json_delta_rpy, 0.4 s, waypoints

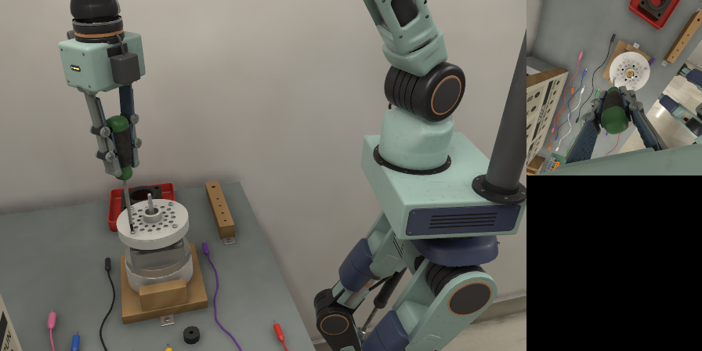R 556 157 299, 0 2 -100, -59 -81 -1, 26. Base. Camera 384 810 642, -6 -86 -51, -100 7 0

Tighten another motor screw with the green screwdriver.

{"arm": {"position": {"x": 1.0, "y": -2.3, "z": 0.5}, "rotation": {"roll": -0.6, "pitch": -0.5, "yaw": 51.8}, "grip": 0.00}, "base": {"forward": 0.6, "left": -0.3, "turn_left": 0.0}}
